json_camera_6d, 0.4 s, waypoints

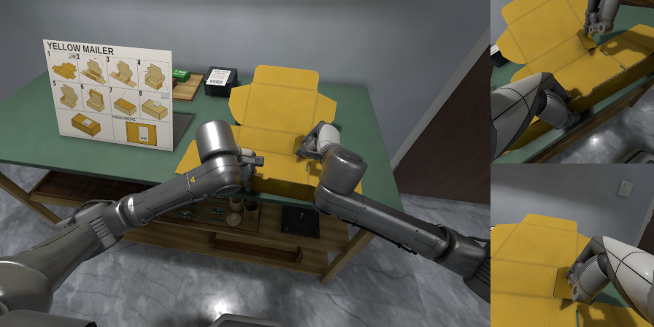R 182 -66 706, -28 11 95, 44 -87 23, 0, tips 22 47 87, 19 50 134, 6 47 80, -11 43 71. L 11 60 664, 12 81 58, -27 59 -76, 0, tips 17 -40 134, 24 -53 135, 6 -53 133, -11 -53 130. Base. Camera 562, 0 -65 -76
{"right": {"position": [0.182, -0.066, 0.706], "rotation": [-0.852, -0.485, -0.196, 0.441, -0.868, 0.229], "gripper": 0.000, "thumb": [0.022, 0.047, 0.087], "index": [0.019, 0.050, 0.134], "middle": [0.006, 0.047, 0.080], "ring": [-0.011, 0.043, 0.071]}, "left": {"position": [0.011, 0.060, 0.664], "rotation": [0.954, 0.068, -0.292, -0.275, 0.589, -0.760], "gripper": 0.000, "thumb": [0.017, -0.040, 0.134], "index": [0.024, -0.053, 0.135], "middle": [0.006, -0.053, 0.133], "ring": [-0.011, -0.053, 0.130]}, "base": [0.000, 0.000, 0.000]}

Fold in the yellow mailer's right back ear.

{"right": {"position": [0.230, -0.062, 0.689], "rotation": [-0.680, -0.699, -0.219, 0.574, -0.695, 0.433], "gripper": 0.000, "thumb": [0.023, 0.047, 0.087], "index": [0.018, 0.055, 0.136], "middle": [0.006, 0.047, 0.080], "ring": [-0.011, 0.043, 0.071]}, "left": {"position": [0.021, 0.064, 0.670], "rotation": [0.964, 0.046, -0.263, -0.239, 0.586, -0.774], "gripper": 0.000, "thumb": [0.022, -0.078, 0.114], "index": [0.020, -0.032, 0.125], "middle": [0.005, -0.047, 0.130], "ring": [-0.011, -0.050, 0.128]}, "base": [0.000, 0.000, 0.000]}
